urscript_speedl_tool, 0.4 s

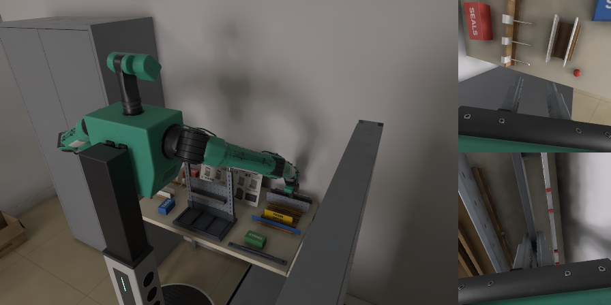R 334 1096 1463, 15 95 27, 47 -31 83, 8. L -491 964 1594, 18 94 30, -47 35 -81, 36. Base. Camera 1149, -2 48 88, 100 4 0

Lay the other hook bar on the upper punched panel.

speedl(in_tool([0.000, 0.001, -0.005, 0.00, 0.00, 0.00]), a=5) # right
rq_move(255) # right
speedl(in_tool([0.000, 0.000, 0.000, 0.00, 0.00, 0.00]), a=5) # left
rq_move(172) # left
set_base([0.000, 0.000, 0.000])
